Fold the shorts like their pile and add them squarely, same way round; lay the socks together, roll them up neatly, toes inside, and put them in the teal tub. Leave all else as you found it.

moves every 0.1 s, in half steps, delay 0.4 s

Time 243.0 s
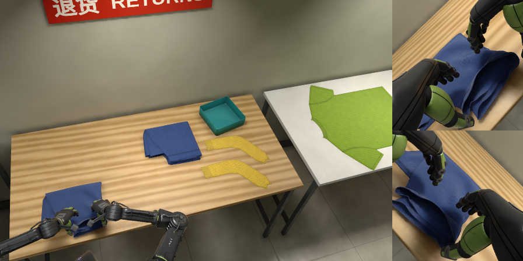C550 R409897441487599496438496579080t515499624i521594625m504594625r487595622l472596607e504875425 L380897432513599504497504400080t515501624i521406625m504406625r487405621l472404607e309849362

R489492535489500494500 L485492534487500499500
R490496531490500494500 L488498529489500498500
R493502526491500496500 L489502525489500498500
R494506522491500498500 L491506523491500498500
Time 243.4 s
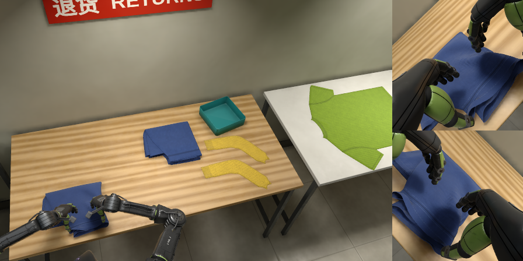C550 R408894446491599487438505579080t515499624i521594625m504594625r487595622l472596607e500871427 L378894436515599494497495400080t515501624i521406625m504406625r487405621l472404607e311846364

R492508520493500497500 L492508520491500498500
R494510520495500495500 L494512518494502499500
R496512517495500497500 L496512517494500499500
R495514513495500497500 L497512515494500499500
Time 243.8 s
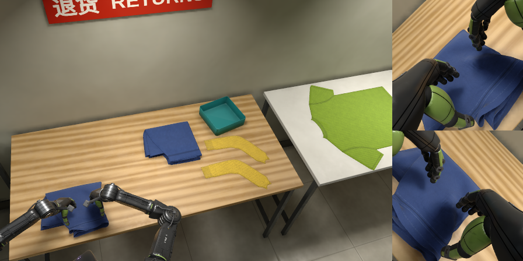C550 R406894452495597478439515578080t515499624i521594625m504594625r487595622l472596607e494869429 L375894442517597485497485401080t515501624i521406625m504406625r487405621l472404607e314846368

R496512511495500497500 L496510511496500499500
R497506507 L497506505
hold
hold
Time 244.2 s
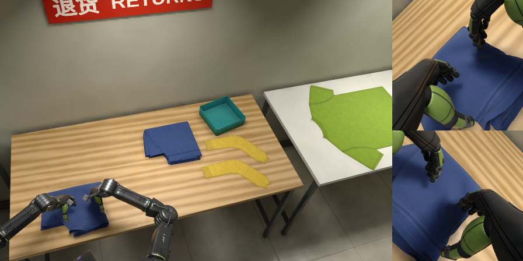C550 R405896457498596473439520577080t515499624i521594625m504594625r487595622l472596607e491869430 L373896447518596479496479402080t515501624i521406625m504406625r487405621l472404607e317847372

hold
R502498498
hold
L500498500
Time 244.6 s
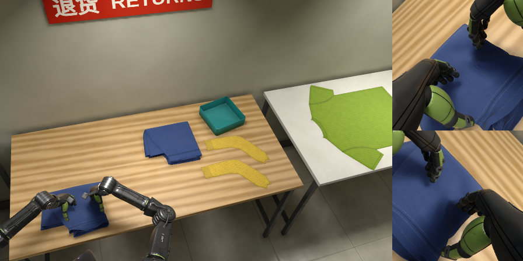C550 R404898459499596471439523576080t515499624i521594625m504594625r487595622l472596607e489869430 L373898448518596477496477403080t515501624i521406625m504406625r487405621l472404607e318849373

hold
L502498500
hold
hold
hold
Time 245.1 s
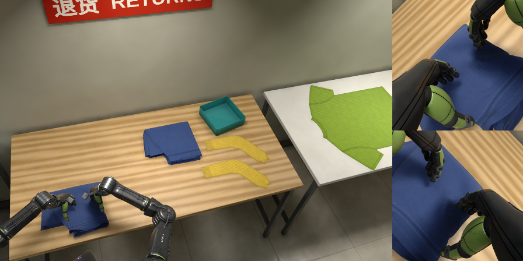C550 R404898459499596471439523576080t515499624i521594625m504594625r487595622l472596607e489869430 L373898449518596477496478403080t515501624i521406625m504406625r487405621l472404607e318849373

R497494505502502502500t500501500 L493496504500498502500t500499500m500501500r500501500l500501500
R492492512502504502500t500502500i500498500m500499500r500499500l500499501 L485492507502496502500i500501500
R491492516502504502500t500507500i500496500m500498500 L480490511504496501500t501495500i500503500m500502500
R490492521504506501500t500501500i500499500m500499500r500498500l500498501 L478492513504496501500t500498500i500502500m500502500r500502500l500499500
R489490523506506501500t500501500i500499500m500498500r500498500 L477492515504494501500t500496500i500503500m500502500
R489492523505506503500t500501500i500499500m500499500r500497500l500499500 L475492518504494501500t500501500i500501500m500501500r500503500l499499500
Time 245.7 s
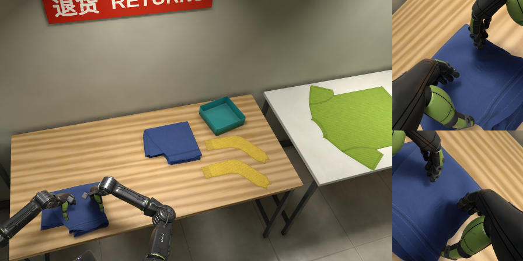C550 R403898460498596472440522577079t515500624i521594625m504594625r487595622l472596607e489869430 L372898450518596478497478403080t515500624i521406625m504406625r487406621l473406607e319848373

R487492525505506503500t500501500m500498500 L472492520507494503500t500495500i500503500m500501500
R487494527507508503500m500499500r500497500l500498501 L472494520507494503500t500499500i500501500r500503500l500502501
R486496528507508503500t500505500i500496500m500498500 L470496523506492501500t500495500i500503500m500502500
R486496530507508503500t500503500i500497500m500496500r500497500l500498501 L471496525506492501500t500499500m500504500r500502500l500502501e502496502
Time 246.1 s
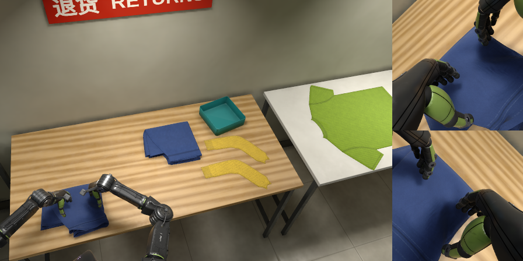C550 R401896465496597475443519580074t515503624i521591625m504592625r487593622l472593608e485868430 L367897453518597481501481402073t515497624i521409625m504408625r487408621l473407608e318848373

R484496530507508503500t500506500i500496500m500498500 L471496525507492503500t500496500i500503500m500501500
R484496532507510503500t500501500i500499500m500497500 L471496525507492503500t500500499i500501500m500503500r500502500l500502501
R485498534507508503500l500499500 L471498527505492503500t500501500
R485500534504506501500t500498500 L470500531505494503500t500501500
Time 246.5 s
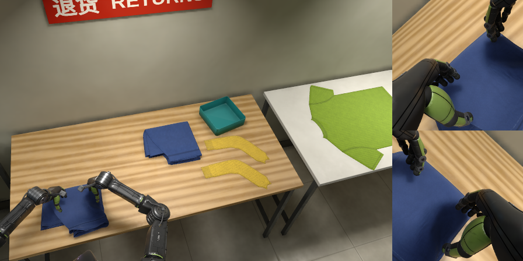C550 R398896471493597479447515584069t515506624i521588625m504590625r487589622l472591609e482867431 L360896459518597487506485401068t515494625i521412625m504410625r487411621l472409608e318849373

R483502536504506501500e469486500 L470502533504496501500
R483506536 L470506533502496502500
R485508534504504501500 L474508532502496502500
R489510527504504501500 L477510527504496501500
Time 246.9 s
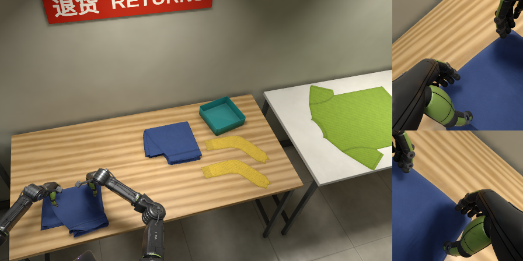C550 R394896479491598483452510587064t515508624i521587625m504587625r487588622l473589609e477866431 L353896465517598491512489401065t515493624i521413625m504413625r487413621l473411609e319848374

R494510518504504499500 L484510520504496501500
R496512509 L488510513502496502500
R498516502 L495516507
R502522502 L498522502
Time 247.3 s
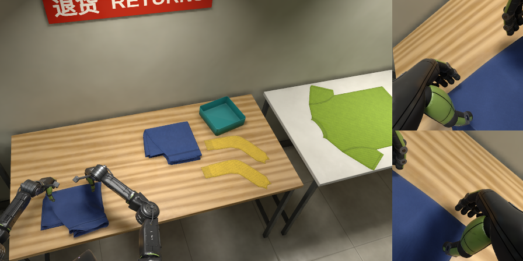C550 R390898487490598486455508589065t515507624i521587625m504587625r487588622l473589609e470864431 L347898473516598494515491402065t515493624i521413625m504413625r487413621l473412610e322850377

R502522500 L500522500
R500518498 L500520500
R500510498
R502502498 L502502498
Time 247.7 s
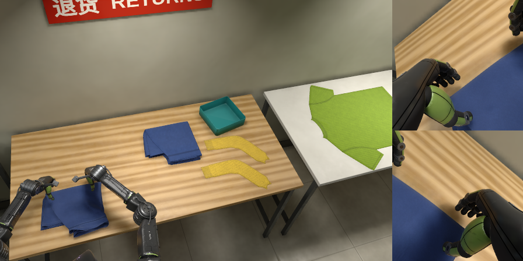C550 R389901490490599487456507590065t515507624i521587625m504587625r487588622l473589609e467865430 L344901476516599495517493402065t515493624i521413625m504413625r487413621l473412610e324852379

hold
hold
hold
hold
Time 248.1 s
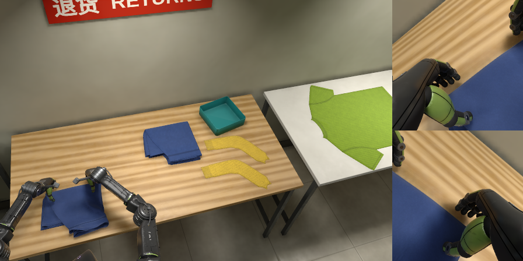C550 R389905490490599487456507590065t515507624i521587625m504587625r487588622l473589609e467867430 L344905476516599495517493402065t515493624i521413625m504413625r487413621l473412610e325854379

R502498498 L502498498
R502504498 L502504498
R502512498500500502500 L502512498
R502518498 L502518498
R502520498 L503520497
R502520498 L503518497
R501516496 L503516497
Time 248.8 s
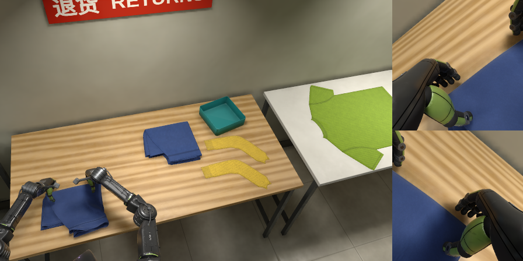C550 R389906490490599487456507590065t515507624i521587625m504587625r487588622l473589609e467867430 L344906476516599495517493402065t515493624i521413625m504413625r487413621l473412610e325855379

R501510496 L503510497502498500500
R502506498 L502506498
R502506498 L502504498
L502506498
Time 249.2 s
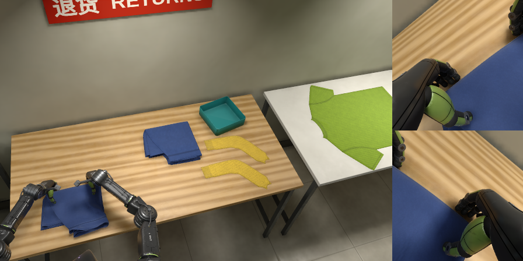C550 R389911490489599487456507590065t515507624i521587625m504587625r487588622l473589609e468870429 L344911476516599495517493402065t515493624i521413625m504413625r487413621l473412610e325857379

hold
R502506498
Lt501500500m500499501
hold
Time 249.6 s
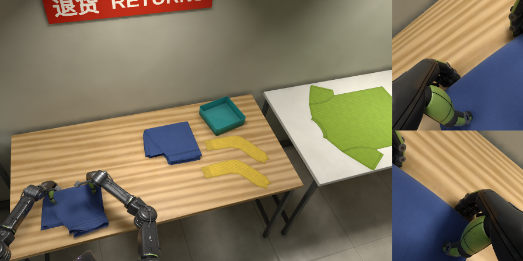C550 R389912489489599488456506590065t515507624i521587625m504587625r487588622l473589609e468871429 L344912476516599497518494402065t515493624i521413625m504414625r487413621l473412610e325858379

L503506497
R501508496m500500501
hold
R502506498
hold
hold
Lm500498500
Rm500501500 Lt502500501m500498501
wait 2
Rm500501501 Lm500497501
Rt500501500i500499500r500495500l500496500 Lt501498500i500502500m500500501r500502500l500501500
Rt500506500i500497500m500499500r500493500l500494500 Lt500497500i500503500m500501500r500507500l500506500
Rt500511500i500494500m500497500l500495500 Lt500489499i500507500m500504499
Rt500501500i500499500m500498500r500502500l500502500 Lt501484499i500509500m500506499
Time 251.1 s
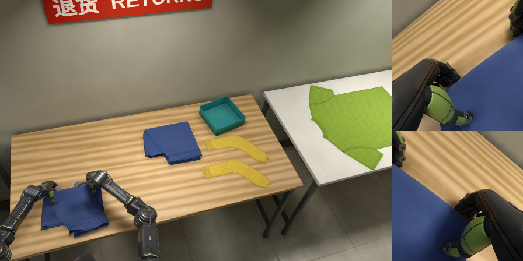C550 R389912490489599488456506590065t515507624i521587625m504587625r487588622l473589609e467871429 L344912476516599497518494402065t515493625i521413625m504414625r487413621l473412610e325858379

Rt500501500i500499500m500499500r500501500l500501500 Lt501482498i499510499m500507499r500503500l500502499
Rt500505500i500498500m500499500r500497500l500496500 Li500508499m500507499r500506500l500505499
Rt501510500i500494500m500497500 L500506498t501490499m500505500r500506500l500505500
Rt501516499i500492500m500496500r500496500 Lt500496499i500501500m500502500r500503500l500502500
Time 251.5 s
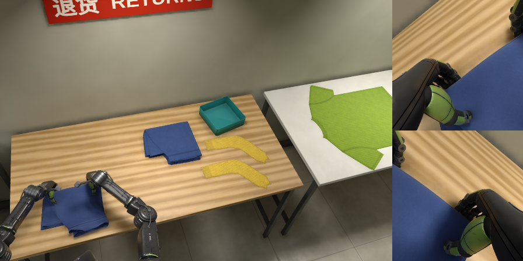C550 R389912489489599488456506590059t515510624i521583625m504586625r488581622l473583609e467871429 L344912476516599497518494402058t515490625i521418625m504416625r487419621l473418610e325858379

Rt501518498i500492500m500494500r500497500l500498500 Lt500502500i500496501m500497501r500497500l500496500
Rt500513499m500495500r500496500l500497500 L500506500t499506501i500493501m500495501r500494500l500494500
Rt500508499i500496500m500496500r500495500l500495500 Lt499507501i500493501r500494500
Rt500504500m500496500r500494500l500494500 Lt499507501i500496500l500497500
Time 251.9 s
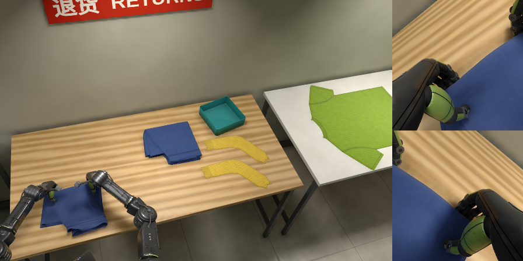C550 R389912489489599487456506590054t515512624i521579625m504584625r488580622l472581609e467871429 L345912475516599496518493402041t516481624i521426624m504424624r487425621l473423609e325858379

Rt499503500r500495500 Lt499506500i500499500m500498500
Rt499502500l500497500 Lt499506500m500498500
Rr500498500l500498500 Lt499504500i500502500m500500501r500502500l500502500
Rt499501500i500501500r500501500l500501500 Lt499500500i500501500m500499501r500505500l500505500
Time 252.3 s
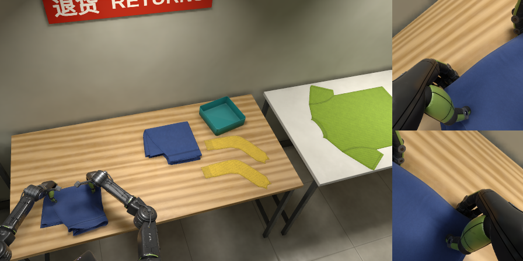C550 R389912489489599487456507590041t516521624i521574625m504579625r488576622l472577609e467871429 L345912476516599496518493402049t516484624i521420626m504420625r487419621l473417609e325858379

R502506498t499497500i500504500m500502500r500506500l500506500 Lt500494500i500503500m500501500r500506500l500505500
Rt499495500i500506500m500503500r500509500l500509500 Lt500489499i500504499m500502499
Rt499494500i500505500m500503500 Ll500502500
Rt499494500l500504500 Lt500493499m500502500r500502500l500502500
Rt499494500 Lt500496500r500503500l500503500
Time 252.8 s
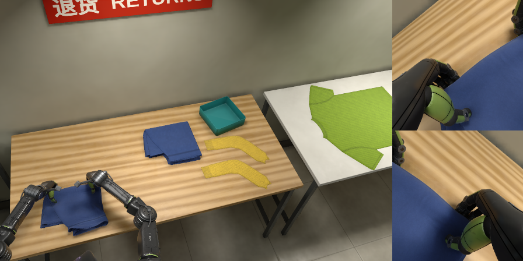C550 R389912489489599487456507590040t516520624i521573625m504576625r488571622l472573609e467871429 L345912476516599497518494402053t515487624i521419626m504419625r487420621l473419609e325858379

Lt500497500
R502506498t499499501r500496500l500496500 Lm500501500
Rt500505500i500497500m500499500r500494500l500494500 Lt500498500r500499500l500499500
Rt500510500i500495500m500498500 Lt499500500i500500501r500497500l500497500
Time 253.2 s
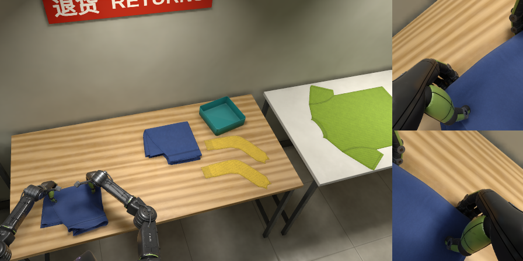C550 R389912489489599487456507590048t515516624i521579625m504579625r487580622l472582609e467871429 L345912476516599496518493402046t515483624i521423625m504422625r487425621l472423609e325858379

R502508498t500509499 L502508498t500501500r500496500l500495500
Rt500510499i500496500m500497500r500498500l500498500 Lt500499500i500499500m500499500r500501500l500501500
Rt500510499i500496500m500497500r500498500l500497500 Lt500494500i500502500m500501500r500504500l500504500
R502506500t500507499r500497500 Lt500490499i500504499m500502500l500504500
Rt500505499r500497500l500497500 Lt501487499i500506500m500503500
